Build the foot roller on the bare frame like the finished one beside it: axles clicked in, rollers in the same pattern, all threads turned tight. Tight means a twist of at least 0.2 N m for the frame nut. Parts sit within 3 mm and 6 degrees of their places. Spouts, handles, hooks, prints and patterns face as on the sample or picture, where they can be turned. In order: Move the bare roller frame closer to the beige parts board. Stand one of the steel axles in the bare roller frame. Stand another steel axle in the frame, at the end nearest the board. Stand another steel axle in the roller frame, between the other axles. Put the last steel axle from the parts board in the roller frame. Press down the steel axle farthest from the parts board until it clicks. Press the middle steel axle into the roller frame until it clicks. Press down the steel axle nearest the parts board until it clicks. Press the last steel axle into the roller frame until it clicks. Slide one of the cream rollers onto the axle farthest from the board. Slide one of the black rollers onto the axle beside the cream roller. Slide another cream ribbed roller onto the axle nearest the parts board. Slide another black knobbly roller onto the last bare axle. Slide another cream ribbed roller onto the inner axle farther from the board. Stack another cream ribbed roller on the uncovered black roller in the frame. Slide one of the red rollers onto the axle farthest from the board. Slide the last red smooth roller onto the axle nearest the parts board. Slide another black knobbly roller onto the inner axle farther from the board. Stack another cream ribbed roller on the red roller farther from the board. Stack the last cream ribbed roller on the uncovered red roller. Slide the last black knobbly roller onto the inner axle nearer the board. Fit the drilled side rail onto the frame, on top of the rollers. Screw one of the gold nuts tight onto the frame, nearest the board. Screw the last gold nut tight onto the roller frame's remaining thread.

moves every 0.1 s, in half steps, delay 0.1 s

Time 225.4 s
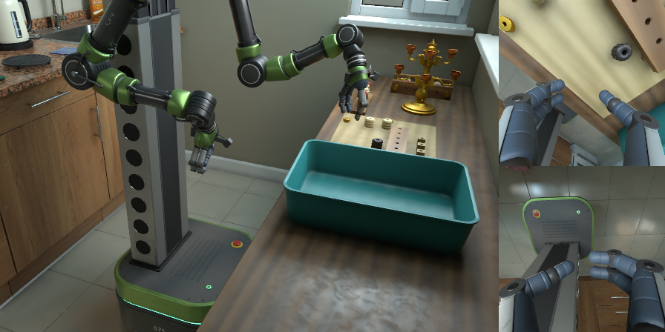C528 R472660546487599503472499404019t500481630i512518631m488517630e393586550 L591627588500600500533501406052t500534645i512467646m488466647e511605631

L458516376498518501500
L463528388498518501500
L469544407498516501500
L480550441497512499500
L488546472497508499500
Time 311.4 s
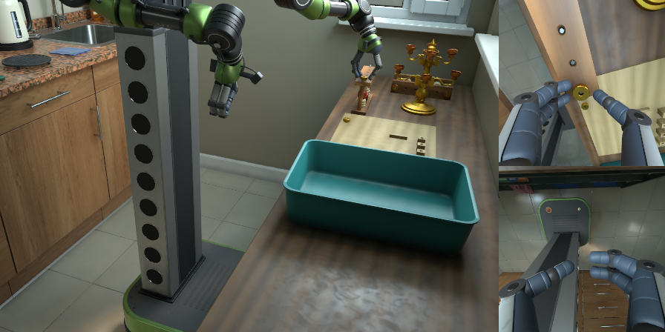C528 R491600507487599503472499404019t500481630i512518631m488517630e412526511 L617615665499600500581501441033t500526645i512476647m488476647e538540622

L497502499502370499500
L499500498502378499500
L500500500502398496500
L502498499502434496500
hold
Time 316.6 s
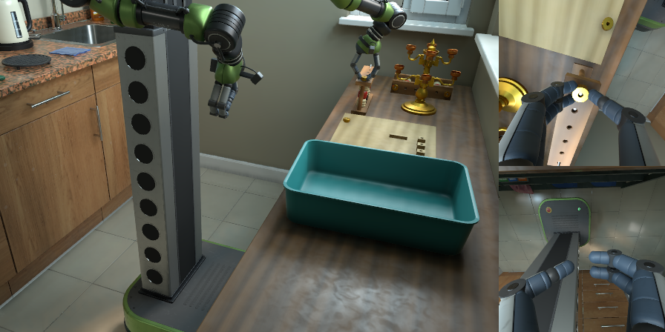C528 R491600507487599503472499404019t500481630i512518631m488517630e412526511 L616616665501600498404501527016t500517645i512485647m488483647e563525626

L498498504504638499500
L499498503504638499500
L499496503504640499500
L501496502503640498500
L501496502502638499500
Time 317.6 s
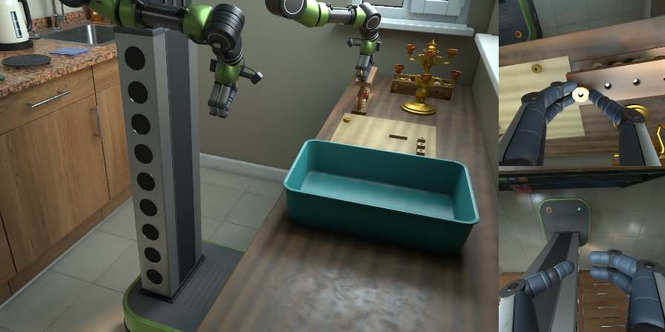C528 R491600507488599503472499404019t500481630i512518631m488517630e412526511 L617616665499600499563501577016t500517645i512485647m488483647e532544611

hold
hold
hold
hold
L499496498500496500500t500492497i500508497m500508497
L497496499500486500500t500498499i500502499m500502499
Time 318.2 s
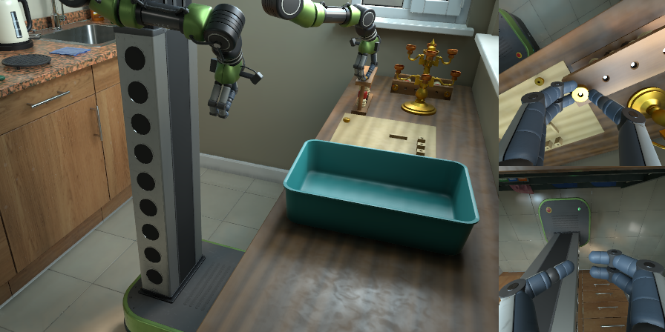C528 R491600507487599503472499404019t500481630i512518631m488517630e412526511 L617616665500600500579500562016t500517645i512485647m488483647e530545611

L497496499501454502500t500501500i500499500m500499500
L497496499501422502500t500502500i500498500m500498500
L497496499500394500500t500503500i500496500m500497500
L496494498500378500500t500505500i500493500m500495500
L497496499502368499500t500505500i500493500
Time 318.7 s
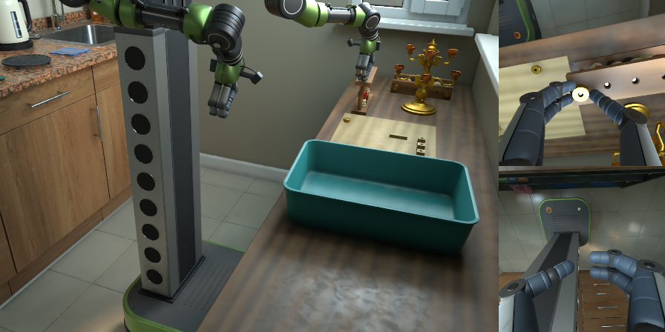C528 R491600507488599503472499404019t500481630i512518631m488517630e412526511 L617616665500600499551501586022t500520645i512482647m488480647e533544611

L497496499503364501500i500495500
L497498499503364501500i500498500
L497496499501364502500
L498496497500364500500
L498496497500364500500t500500501
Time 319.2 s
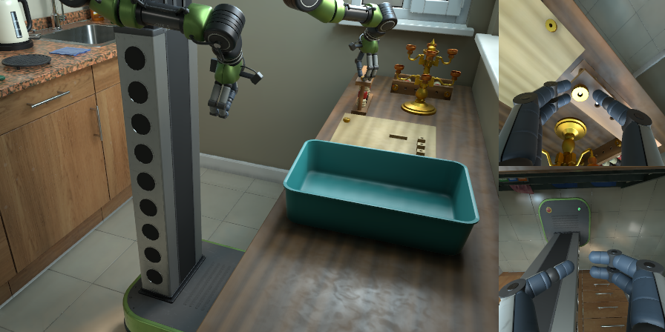C528 R491600507487599503472499404019t500481630i512518631m488517630e412526511 L616616665501600500457501590032t500525645i512476647m488476647e547538616

L497498495498364501500
L496498498498364501500
L498496497498364501500
L498496497498364501500
L498496497498364501500
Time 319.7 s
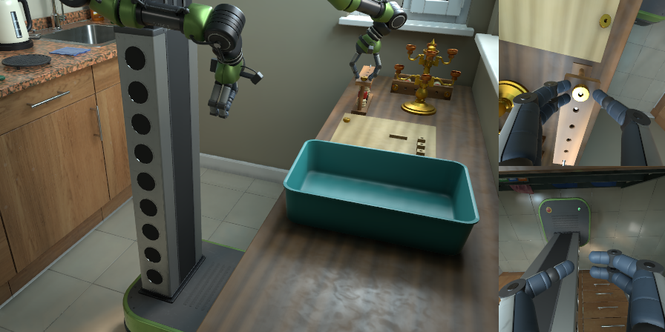C528 R491600507487599503472499404019t500481630i512518631m488517630e412526511 L616616665501600500401501512032t500525646i512476647m488476647e563526626

L496496498498364501500
L499496498500364500500
L499496498500364500500
L499498498500364500500
L499498498500364500500
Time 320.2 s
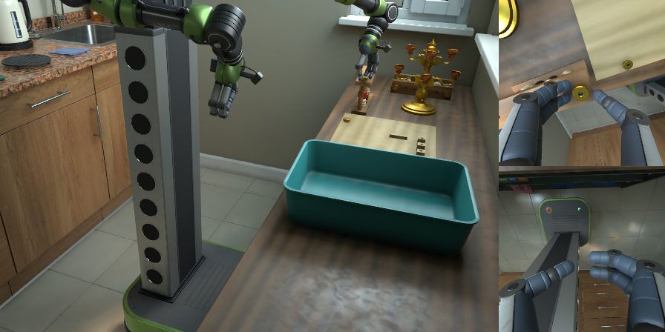C528 R491600507487599503472499404019t500481630i512518631m488517630e412526511 L617616664500600501437501423032t500525646i512476647m488476647e563521635

L499498498499364498500
L499498498499364498500
L499498498499364498500
L499498498499364498500
L499498498499364498500
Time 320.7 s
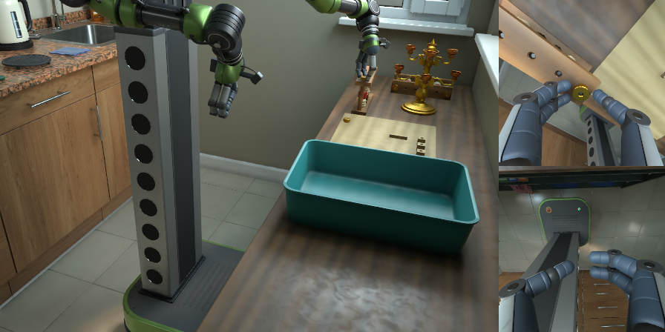C528 R491600507487599503472499404019t500481630i512518631m488517630e412526511 L617616665499600501531501405032t500525646i512476647m488476647e547534630

L498498501502364499500
L498498501502364499500
L498500501502364499500
L499500498502370499500
L499502498502378499500
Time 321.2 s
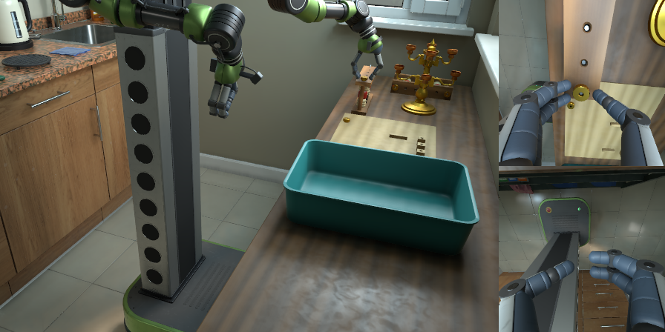C528 R491600507487599503472499404019t500481630i512518631m488517630e412526511 L617616665499600500597501475032t500525646i512476647m488476647e534543618

L500500500502394496500
L500500500502430496500
hold
hold
hold
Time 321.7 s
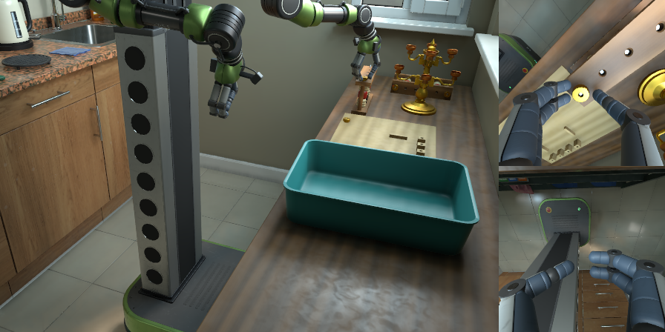C528 R491600507487599503472499404019t500481630i512518631m488517630e412526511 L617616665500600500591500541032t500525646i512476647m488476647e529545612

L499498498
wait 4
Lt500494500i500506500m500506500
L500500500500498500500
Lt500494500m500506500
Lt500494500i500506500m500506500
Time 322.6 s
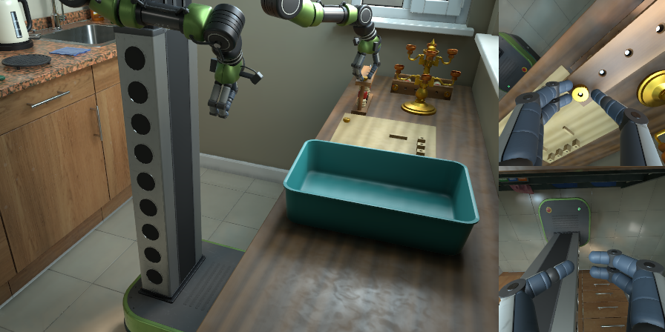C528 R491600507487599503472499404019t500481630i512518631m488517630e412526511 L617616665500600500591500542025t500521646i512479647m488480647e529545612

L499498498t500494500i500506500m500501500
Lt500498499i500501499m500503499
Lt500494497i500505498m500507497
L499498498500506500500t500489495i500508496m500511496
L499498498498538501500i500508497m500510497
L501498497498574501500
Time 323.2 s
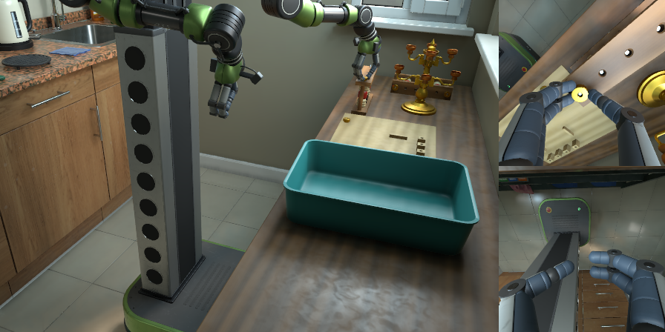C528 R491600507487599503472499404019t500481630i512518631m488517630e412526511 L617616665500600500591500541017t500517645i512483646m488482647e530545612

L501498497500606500500
L499498496500624500500i500508498
L499498496499634498500t500489496
L499498496499636498500m500510497
L498498497499638498500i500508497
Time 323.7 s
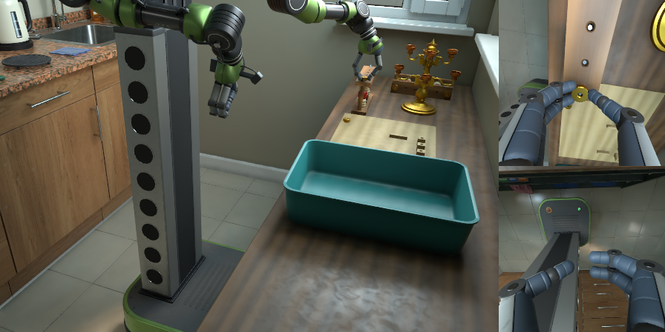C528 R491600507488599503472499404019t500481630i512518631m488517630e412526511 L617617665499600500593501462017t500517645i512483647m488483647e534542618

L498498497499638498500
L498498497499638498500
L498496497498636501500t500487495i500509497m500511496
L496496498498636501500m500512496
L496496498498638501500
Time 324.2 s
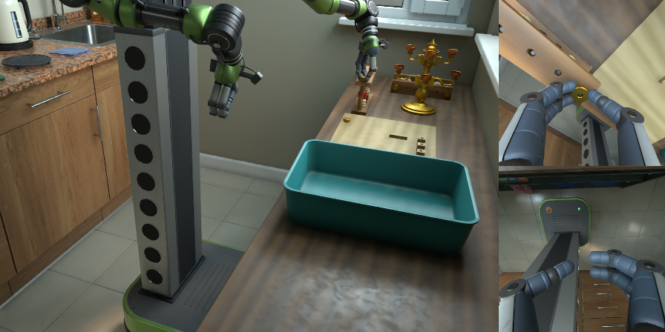C528 R491600507488599503472499404019t500481630i512518631m488517630e412526511 L617617664500600501518501402016t500516645i512484646m488483647e548533630

L496498498500638500500t500486495i500509497
L496496498501638502500
L497496499501638502500
L496496501501638502500
L497496502501638502500
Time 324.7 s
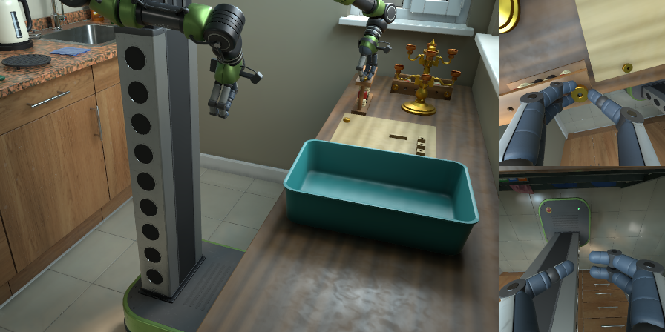C528 R491600507488599503472499404019t500481630i512518631m488517630e412526511 L617617664501600500426500433016t500516645i512484646m488483647e564520635

L497498502503638501500
L498498501503638501500
L497498502503638501500
L499498503502638499500
L499498503502638499500
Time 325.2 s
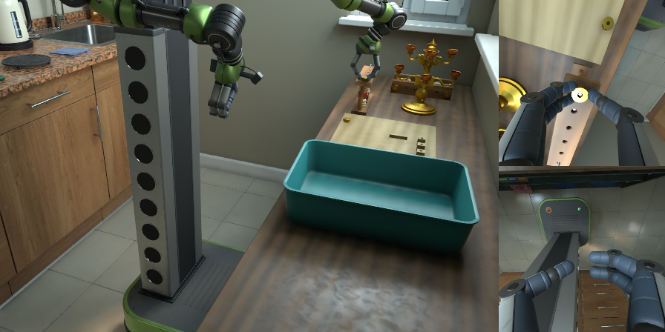C528 R491600507487599503472499404019t500481630i512518631m488517630e412526511 L616617665500600499403501526016t500516645i512484646m488483647e563525626

L499498503502640499500
L501498502503640498500
L501498502503640498500
L503496501503638498500
L502496499503638498500
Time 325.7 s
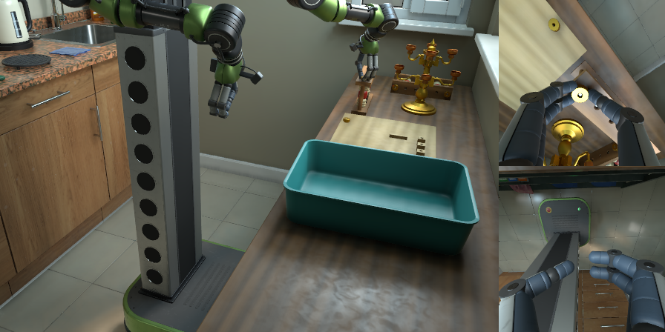C528 R491600507487599503472499404019t500481630i512518631m488517630e412526511 L616617665499600498471502596016t500516645i512484646m488483647e547538616

L502498499502638496500
L502498499502634496500
L502496499502628496500
L502496499502610496500
L503496501503572493500
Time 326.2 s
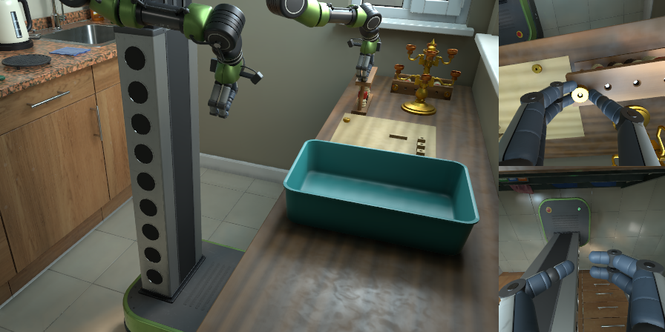C528 R491600507487599503472499404019t500481630i512518631m488517630e412526511 L617617665498600499563502578016t500516645i512484646m488483647e533544612

hold
hold
hold
hold
L500496500500496500500t500491497i500506498m500509497
L500496500500486500500t500498499i500502499m500502499
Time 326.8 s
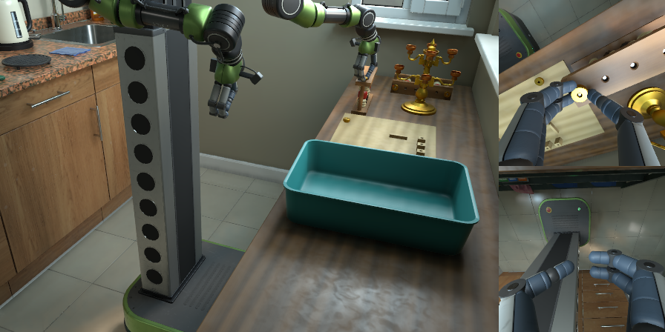C528 R491600507488599503472499404019t500481630i512518631m488517630e412526511 L617617665500600500579500562016t500516645i512484646m488482647e530545611

L498496501500454500500t500501500i500499500m500499500
L497496499500422500500t500503500i500498500m500498500
L497496499500394500500t500504500i500497500m500497500
L497494499501378502500t500506500i500495500m500496500
L497496499503370501500t500506500i500494500m500496499
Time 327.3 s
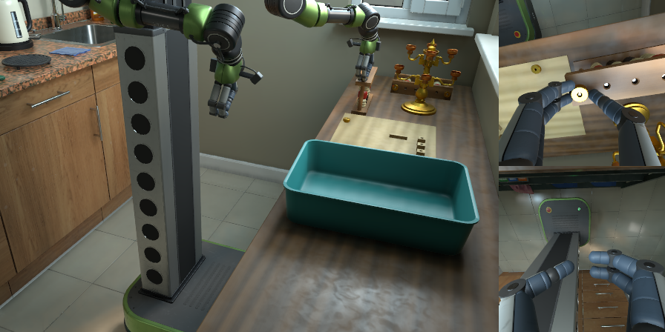C528 R491600507488599503472499404019t500481630i512518631m488517630e412526511 L617616665500600499551501586022t500519646i512481647m488479647e533544611

L497496499503368501500i500496500
L499498498503368501500m500499499
L497496499500368500500
L498496497500370500500
L498496497500370500500
